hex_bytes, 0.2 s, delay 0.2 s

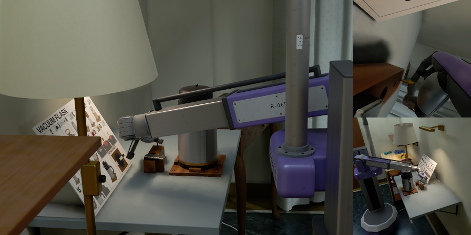R -85 624 1845, 76 47 46, -51 -1 86, 0, tips 18 36 104, 19 58 104, 7 32 72, -8 28 65, -17 31 57. Base. Camera 694, -1 28 96, 100 4 0

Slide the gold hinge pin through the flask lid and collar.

800800800800800800FED800800800800800800800800800800800800800800800800800800
